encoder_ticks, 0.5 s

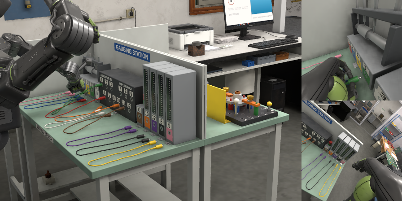R joints 142 49 -78 120 111 -105 75, 302 -166 440, 0 0 -100, 100 0 0, 96, tips 15 -12 123, 21 106 124, 4 106 125, -13 107 122, -28 104 102. L joints 94 53 -124 75 -132 60 -37, 602 508 34, 46 0 -89, -2 -100 -2, 2, tips 18 -35 106, 19 -58 108, 7 -45 62, -10 -43 56, -22 -42 51. Torso joints 378. Base. Camera -267 -1538 710, 50 81 -31, 85 -53 -3
3665,2611,1166,3415,3313,851,2898,96,15,-12,123,21,106,124,4,106,125,-13,107,122,-28,104,102,3116,2653,635,2899,550,2734,1631,2,18,-35,106,19,-58,108,7,-45,62,-10,-43,56,-22,-42,51,378,0,0,2048

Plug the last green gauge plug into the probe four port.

3665,2611,1166,3416,3313,851,2898,96,15,-12,123,21,106,124,4,106,125,-13,107,122,-28,104,102,3111,2614,645,2815,625,2715,1513,0,19,-44,102,20,-49,103,7,-44,63,-10,-42,56,-22,-42,51,378,0,0,2048
